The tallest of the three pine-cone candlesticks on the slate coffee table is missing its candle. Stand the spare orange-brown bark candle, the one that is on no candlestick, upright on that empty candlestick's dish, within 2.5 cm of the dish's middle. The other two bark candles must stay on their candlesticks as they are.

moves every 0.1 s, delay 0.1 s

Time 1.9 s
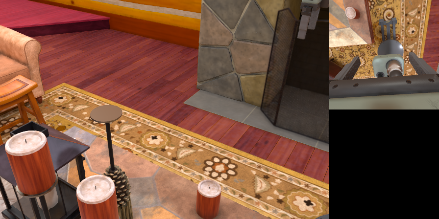C531 R616579503500600500558500581110e689562470

hold
R497506498
R493515495500499500500
R488525491500497500500
R484534488500495500500
R481541485500492500500
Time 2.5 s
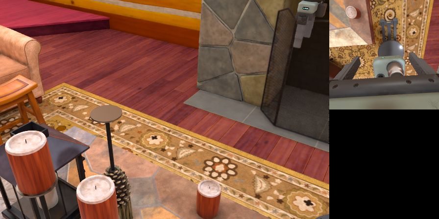C531 R611590500500600500554500584110e690562469

R479545484500490500500
R478547484500489501500
R478547484500488502500
R478547485501487504500
R477547485503487507500
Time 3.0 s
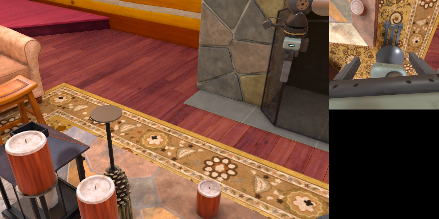C531 R599616491498600501535500594110e688562468

R477547486503487510500
R477547486503487512500
R476547486503489514500
R476547486503490516500
R476547487502491517500
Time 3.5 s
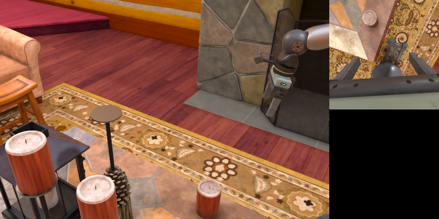C531 R586642483474597503513500599110e687562468

R476547487501492517500
R476547487501494518500
R477547488501496518500
R478547489501498518500
R478548490501498518500
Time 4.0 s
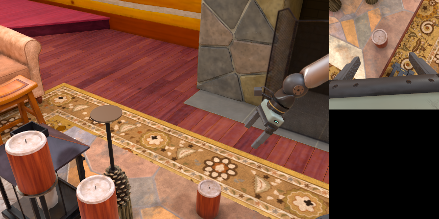C531 R573669476445583501502500600110e677564471

R479548490500499517500
R480548491500500516500
R482549492500500515500
R483550495500501513500
R485547496500501511500
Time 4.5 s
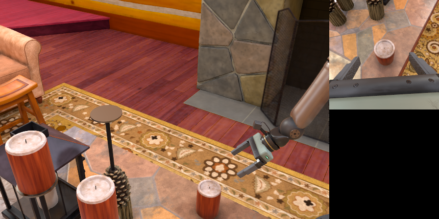C531 R563696471424564501501500600110e647577475

R489541497501501508500
R493532499500501505500
R495522500500501503500
R497512501
R499505500
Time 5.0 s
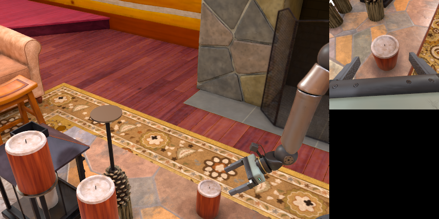C531 R559711470418557502503500600110e630591477

hold
hold
R499501500
R494506501
R487512501
R481518501
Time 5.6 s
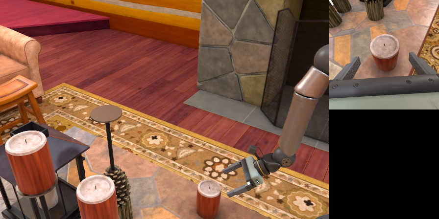C531 R556714470418557502503500600110e627594478

R477522501
R475525502
R475524502
R478520501
R483517501
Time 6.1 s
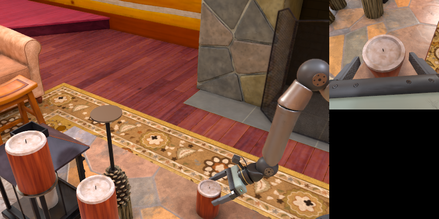C531 R543727471418557502503500600110e617607478

R488512501
R491508501
hold
R499501500
hold
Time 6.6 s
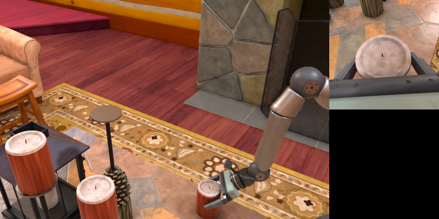C531 R539731471418557502503500600110e614611479

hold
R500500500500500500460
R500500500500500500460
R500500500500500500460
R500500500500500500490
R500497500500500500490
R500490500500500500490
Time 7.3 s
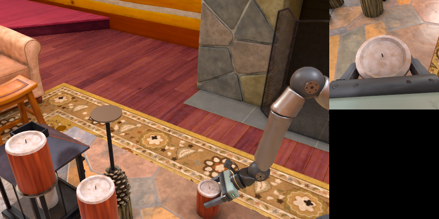C531 R539731471418558502503500600092e615611479

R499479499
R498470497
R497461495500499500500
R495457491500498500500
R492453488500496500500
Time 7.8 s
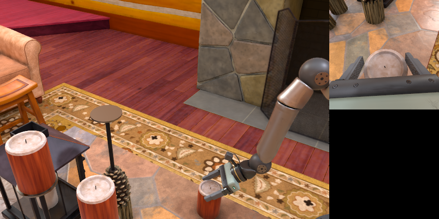C531 R538716470418557501502500600093e623598476

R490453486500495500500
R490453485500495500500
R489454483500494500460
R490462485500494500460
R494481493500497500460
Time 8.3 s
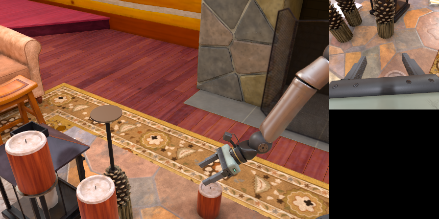C531 R533690461418557493492500600049e636584474

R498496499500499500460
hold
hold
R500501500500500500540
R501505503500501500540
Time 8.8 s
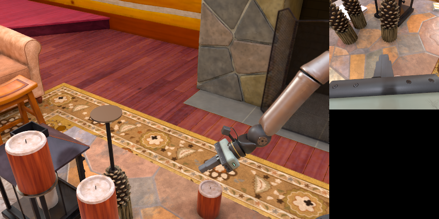C531 R532687460419557492490500599000e637584475

R502510506500501500540
R503516509500502500540
R504522512500504500540
R506530513500506500536
R507536515500507500500
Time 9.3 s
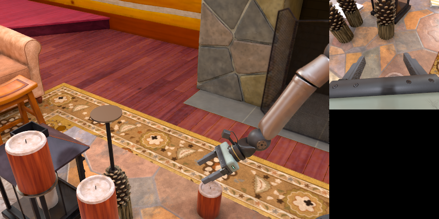C531 R533696465418557496495500600099e631589475

R508539513500506500500
R508541511500504500500
R508542506
R508541504
R506535502
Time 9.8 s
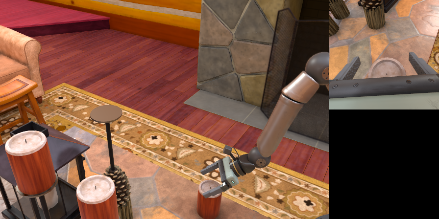C531 R538718470418557502502500600110e620603477

R505529501
R504521500
R503514500
hold
R500502500
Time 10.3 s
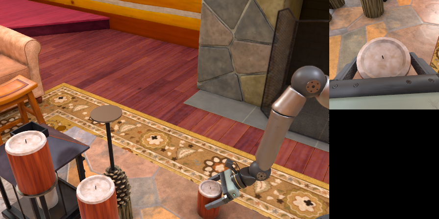C531 R540731471418558502502500600110e615611478

hold
hold
R500499500500500500460
R500500500500500500460
R500500500500500500460
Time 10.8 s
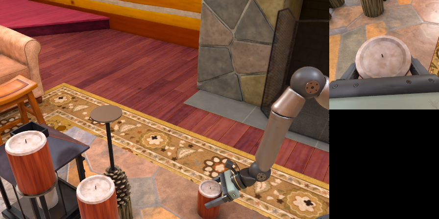C531 R540731471418558502502500600092e615611478

R500500500500500500490
R500499500500500500490
R500494499500500500490
R500486499
R498473498
R498464497
R496456493500499501500
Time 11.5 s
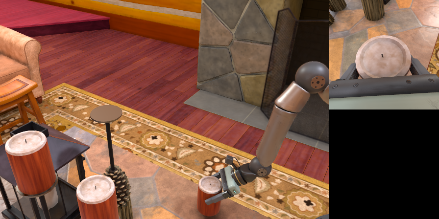C531 R539721470419558502502500600092e620603477

R493452490500497501500
R491450487500495501500
R490451485500495500500
R489451484500494500500
R488452483500494501500
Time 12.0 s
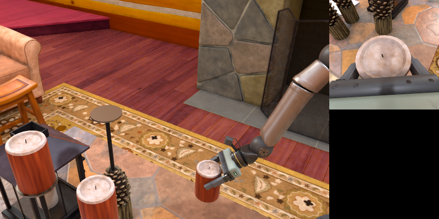C531 R535695462419558495494500600092e634587474

R488453483500494501500
R487454481500493501500
R487453481500493501500
R487453481500494500500
R487453481500495500500
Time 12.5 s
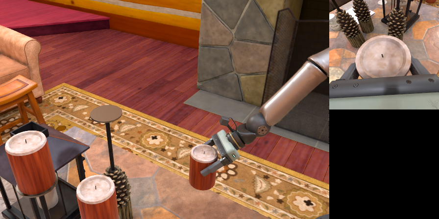C531 R527670452420558485482500598092e644579474

R487454482500496501500
R487453481
R488453482500499501500
R488453482
R487454482
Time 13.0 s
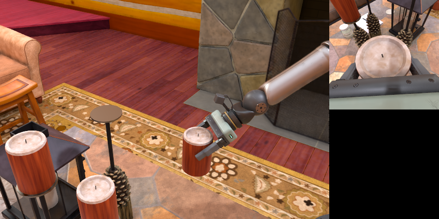C531 R521647443420558482478500597092e648576471

R487454481
R487453482
R487453482
R487454482
R487454483
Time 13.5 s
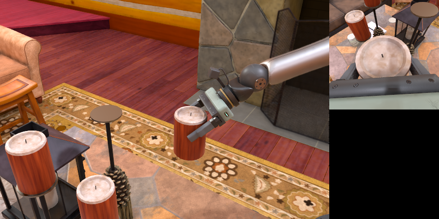C531 R513620432420558482478500597092e648576462

R488454482
R489458484
R490463486
R492472490
R495480492
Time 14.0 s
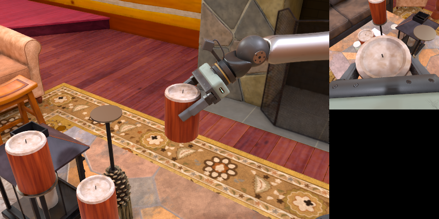C531 R507600424420558482478500597092e641581456

R498488497
hold
hold
hold
B503500500
B512500500
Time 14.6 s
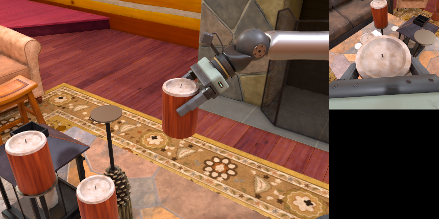C531 R506597423420557482478500597092e639582456

B524500500
R499499501 B536500500
B546501500
B554501500
B559500499
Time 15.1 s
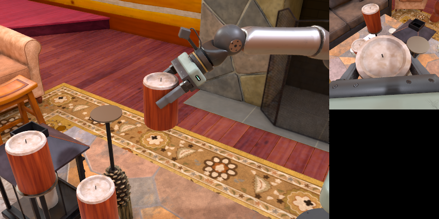C531 R489597435420557482478500597092e622582468

B562500499
B563501500
B560501500
B555500500
B547501500
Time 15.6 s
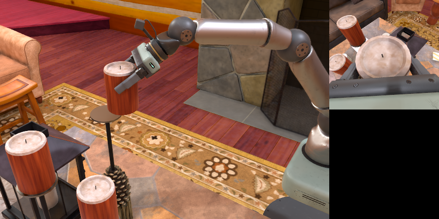C531 R461597455420557482478500598092e594582487

B538501500
B526500500
B514500500
hold
hold
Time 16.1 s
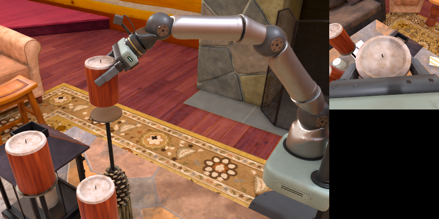C531 R451597462420557482478500597092e584582494

hold
hold
hold
R501505500
R500513499
R500517499
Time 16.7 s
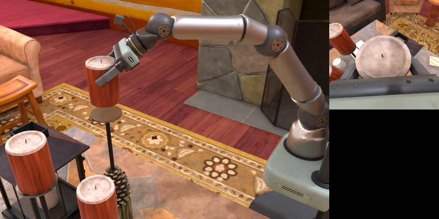C531 R451599461420557482478500597092e585582494

R500517499
R501514500
R500511500
R500507500
R501505500
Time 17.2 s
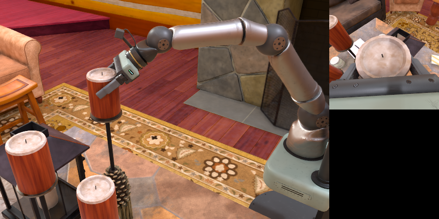C531 R451608461420557482478500598092e585581494

R501502500
hold
hold
R500502500500500500518
hold
hold
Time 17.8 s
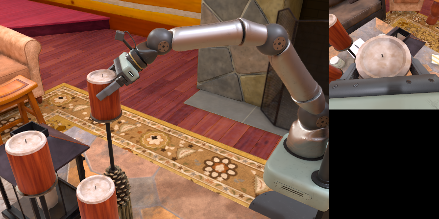C531 R451609461420557482478500598109e585581494

hold
R503498500
R508495502
R515489503
R522484505
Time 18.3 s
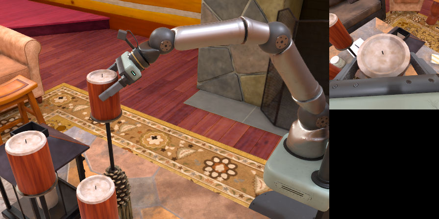C531 R454606462420557482478500598110e589579495

R528479506
R531475507
R532473507
R532471507
R528473506
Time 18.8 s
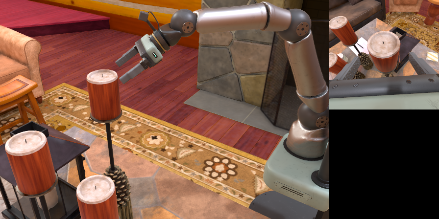C531 R471592465420557482478500598110e605569499

R522478505
R514486503
R506494501
hold
hold
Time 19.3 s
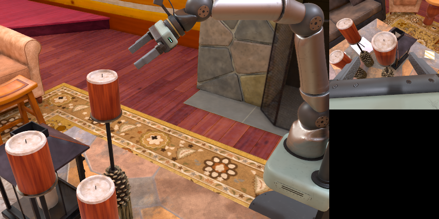C531 R478586467420557482478500598110e611567500

hold
hold
hold
hold
hold
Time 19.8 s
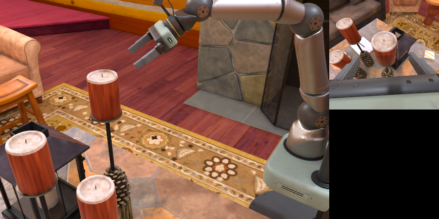C531 R478586467420557482478500598110e611567500

hold
hold
hold
hold
hold
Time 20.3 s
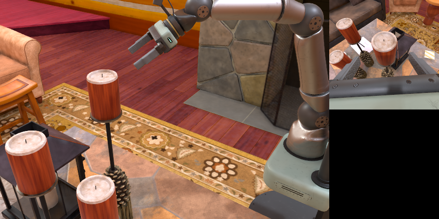C531 R478586467420557482478500598110e611567500

done
